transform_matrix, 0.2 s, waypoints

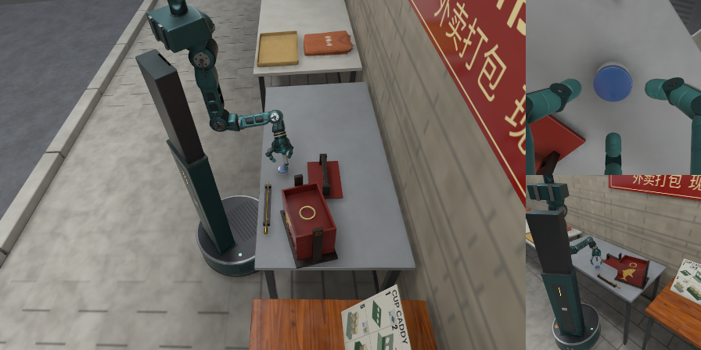R 268 -222 886, 0 0 -100, 34 94 0, 73, tips 0 -45 153, 39 22 152, -39 22 152. Base. Camera -367 -1185 2121, 31 58 -75, 82 -56 -10
matrix: -0.942 0.335 0.002 0.268 0.335 0.942 -0.001 -0.222 -0.002 0.000 -1.000 0.886; gripper: 0.073; thumb: 0.000 -0.045 0.153; index: 0.039 0.022 0.152; middle: -0.039 0.022 0.152
base: 0.000 0.000 0.000

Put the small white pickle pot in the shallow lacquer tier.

matrix: -0.943 0.333 -0.003 0.269 0.333 0.943 -0.002 -0.222 0.002 -0.003 -1.000 0.886; middle: -0.039 0.023 0.152
